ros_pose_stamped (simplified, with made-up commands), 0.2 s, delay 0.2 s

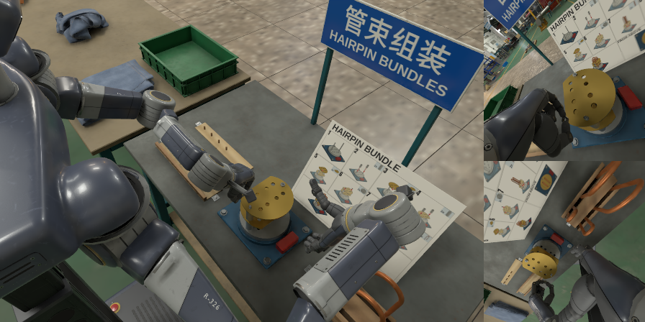R 453 -311 302, -1 95 -30, -7 -30 -95, 96, tips 15 -36 106, 21 130 107, 4 131 108, -12 130 105, -30 124 85. L 416 -111 169, 0 1 -100, -97 -25 0, 2, tips 18 -34 107, 19 -58 108, 7 -45 64, -10 -42 57, -22 -41 52. Base. Camera 71 -527 942, 42 50 -76, 77 -63 1
right_pose: {position: {x: 0.4531, y: -0.3114, z: 0.3024}, orientation: {x: -0.807, y: 0.025, z: 0.027, w: 0.590}}
right_gripper: {position: 0.0960}
right_thumb: {thumb_x: 0.0152, thumb_y: -0.0363, thumb_z: 0.1062}
right_index: {index_x: 0.0210, index_y: 0.1300, index_z: 0.1069}
right_middle: {middle_x: 0.0039, middle_y: 0.1307, middle_z: 0.1084}
right_ring: {ring_x: -0.0124, ring_y: 0.1305, ring_z: 0.1045}
right_little: {little_x: -0.0303, little_y: 0.1240, little_z: 0.0847}
left_pose: {position: {x: 0.4162, y: -0.1107, z: 0.1687}, orientation: {x: -0.791, y: 0.612, z: 0.002, w: 0.003}}
left_gripper: {position: 0.0025}
left_thumb: {thumb_x: 0.0181, thumb_y: -0.0338, thumb_z: 0.1066}
left_index: {index_x: 0.0187, index_y: -0.0576, index_z: 0.1079}
left_middle: {middle_x: 0.0065, middle_y: -0.0449, middle_z: 0.0640}
left_ring: {ring_x: -0.0096, ring_y: -0.0418, ring_z: 0.0572}
left_little: {little_x: -0.0217, little_y: -0.0410, little_z: 0.0522}
base: {forward: 0.0000, left: 0.0000, turn_left: 0.000}

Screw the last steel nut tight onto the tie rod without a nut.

right_pose: {position: {x: 0.4532, y: -0.3113, z: 0.3023}, orientation: {x: -0.807, y: 0.025, z: 0.027, w: 0.590}}
right_thumb: {thumb_x: 0.0153, thumb_y: -0.0362, thumb_z: 0.1062}
right_index: {index_x: 0.0210, index_y: 0.1293, index_z: 0.1068}
right_middle: {middle_x: 0.0040, middle_y: 0.1302, middle_z: 0.1085}
right_ring: {ring_x: -0.0123, ring_y: 0.1298, ring_z: 0.1053}
right_little: {little_x: -0.0305, little_y: 0.1254, little_z: 0.0838}
left_pose: {position: {x: 0.4144, y: -0.1487, z: 0.1629}, orientation: {x: -0.790, y: 0.612, z: 0.002, w: 0.002}}
left_gripper: {position: 0.0001}
left_thumb: {thumb_x: 0.0182, thumb_y: -0.0377, thumb_z: 0.1051}
left_index: {index_x: 0.0194, index_y: -0.0542, index_z: 0.1064}
left_middle: {middle_x: 0.0065, middle_y: -0.0449, middle_z: 0.0639}
left_ring: {ring_x: -0.0097, ring_y: -0.0420, ring_z: 0.0569}
left_little: {little_x: -0.0212, little_y: -0.0402, little_z: 0.0529}
base: {forward: -0.0001, left: -0.0001, turn_left: 0.000}
